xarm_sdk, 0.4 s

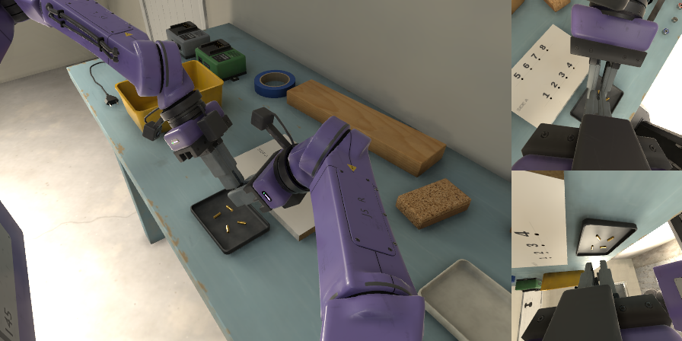R 464 39 889, -36 63 -69, -87 -50 0, 14. L 456 54 913, 28 -48 -83, -87 -50 0, 4. Camera 282 -367 1332, 35 66 -66, 87 -50 -4
right.set_servo_cartesian([464.4, 39.1, 888.7, 179.9, 46.6, -60.4])
right.set_gripper_position(123)
left.set_servo_cartesian([456.4, 54.2, 913.4, 179.9, -33.9, -60.1])
left.set_gripper_position(33)

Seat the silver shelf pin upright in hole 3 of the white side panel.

right.set_servo_cartesian([466.4, 18.3, 885.4, 179.9, 46.6, -60.3])
right.set_gripper_position(150)
left.set_servo_cartesian([466.6, 56.1, 919.2, 180.1, -31.6, -60.2])
left.set_gripper_position(0)
